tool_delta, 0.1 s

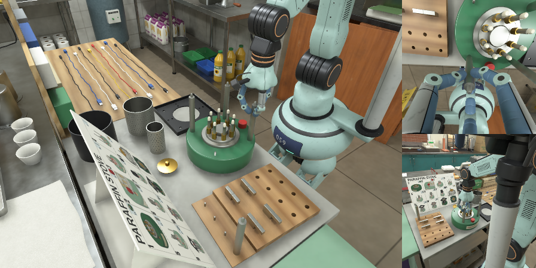R 160 441 638, 0 100 0, -11 0 99, 11, tips 0 -13 145, 14 3 145, -9 9 145. Base. Camera 627, 0 64 77, 100 0 0

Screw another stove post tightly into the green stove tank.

R501500500499500522505t500523486i468489476m525478478 B500500500
